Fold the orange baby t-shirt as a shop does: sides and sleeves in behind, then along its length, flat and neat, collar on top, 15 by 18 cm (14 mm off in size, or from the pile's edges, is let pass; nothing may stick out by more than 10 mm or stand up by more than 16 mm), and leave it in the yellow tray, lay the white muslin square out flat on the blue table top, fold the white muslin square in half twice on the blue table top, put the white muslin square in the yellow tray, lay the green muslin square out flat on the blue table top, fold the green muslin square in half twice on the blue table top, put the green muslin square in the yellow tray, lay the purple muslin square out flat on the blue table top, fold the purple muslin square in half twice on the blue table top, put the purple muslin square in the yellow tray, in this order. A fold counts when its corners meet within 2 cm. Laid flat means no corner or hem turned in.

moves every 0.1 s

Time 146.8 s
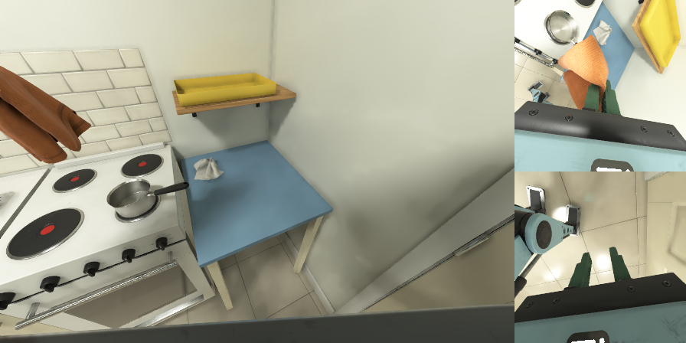C540 R570727246500600500592500538032e610615213 L408509317516579560563446555006e361520245 E497540

B517496478
B529493461
B540490447
L501502506500500500500 B547488437
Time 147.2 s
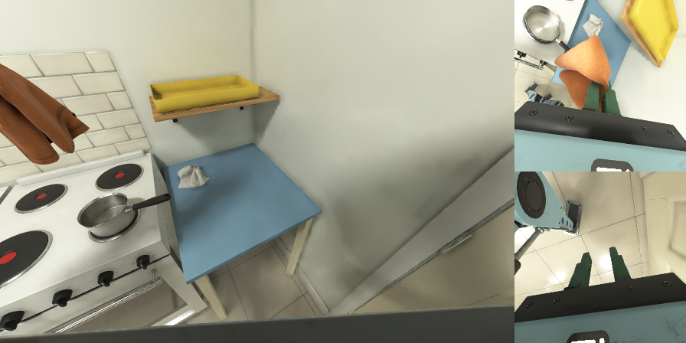C540 R570727246500600500592500538032e610615213 L408509317516579560563445555006e361520245 E497540

B552487431
B553486429
B551486431
L502499500 B546488437
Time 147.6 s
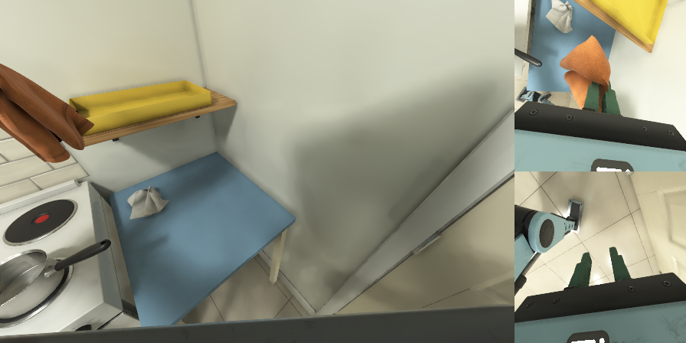C540 R570727245500600500592500538032e610615212 L408510317516579560563445555006e361520244 E497540

B539490447
B529493460
B518496476
hold
